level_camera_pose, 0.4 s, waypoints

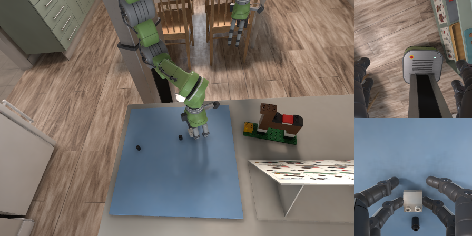R -7 678 390, 0 100 0, 34 0 -94, 40, tips 18 -28 146, 18 28 146, -18 21 146, -18 -22 146. L 220 578 848, 0 100 0, -42 0 -91, 126, tips 18 74 147, 18 -74 147, -18 -74 147, -18 74 147. Base. Camera 1565, -11 83 55, 99 13 0
R498669348500600500534500406040t500500500i500500500m500500500r500500500 L555645462500600500458500409126t500500500i500500500m500500500r500500500 B500500500

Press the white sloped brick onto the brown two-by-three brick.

R498666348500600500534500406040i500499500m500484495r500516494
